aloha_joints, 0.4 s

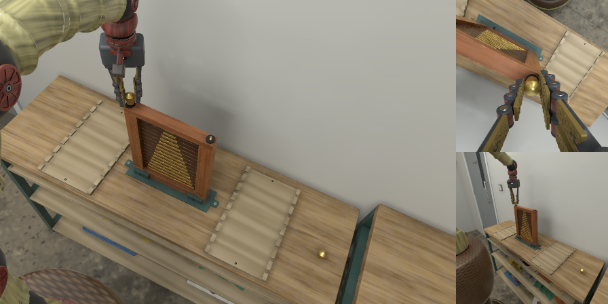R joints -15 7 25 87 0 61 -17, 579 144 369, 0 0 -100, -52 85 0, 24. Torso joints 249. Base. Camera 72 -278 1103, 54 15 -83, 42 -90 12
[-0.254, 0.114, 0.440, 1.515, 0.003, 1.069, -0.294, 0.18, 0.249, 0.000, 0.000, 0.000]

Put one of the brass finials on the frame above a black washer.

[-0.256, 0.113, 0.439, 1.516, 0.001, 1.070, 0.283, 0.00, 0.249, 0.000, 0.000, 0.000]
